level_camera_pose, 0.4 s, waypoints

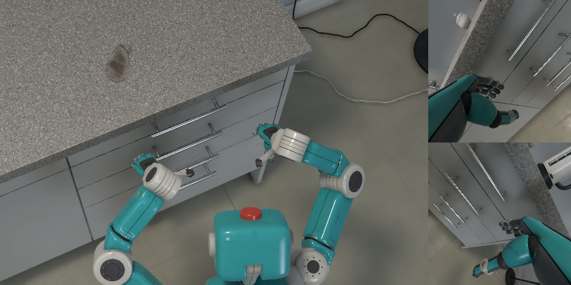R 199 1504 721, 0 100 0, -44 0 90, 63, tips 10 -8 81, 14 69 82, 3 70 83, -8 70 80, -19 69 68. L -60 1489 640, -2 100 3, 45 4 -89, 36, tips 10 -8 82, 14 -54 83, 3 -54 83, -8 -54 80, -19 -55 73. Camera 2328, 5 90 43, 100 -6 0
R550876430500600500456500590063t500500500i500500500m500500500r500500500l500500500 L485872410498600503545504411036t500500500i500500500m500500500r500500500l500500500

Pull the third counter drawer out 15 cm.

L495894420487596524543528414021t499498500i500503499m500503500r500502500l501502500
